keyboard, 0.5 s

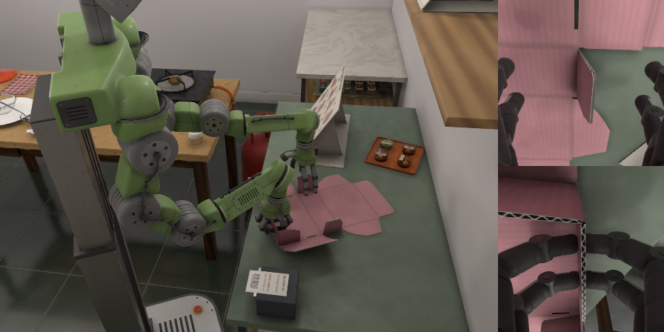R 38 1060 1050, -7 99 14, -95 -3 -30, 0, tips 18 -7 130, 18 6 131, -18 7 130, -18 -8 130. L 159 1035 1266, 0 100 0, -30 0 95, 117, tips 18 65 149, 18 -68 149, -18 -65 149, -18 64 150. Base. Camera 1098, -2 61 80, 100 4 0

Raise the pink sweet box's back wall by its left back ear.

L> x26 thumb 0 -10 0 index 0 7 0 middle 0 24 1 ring 0 -24 2
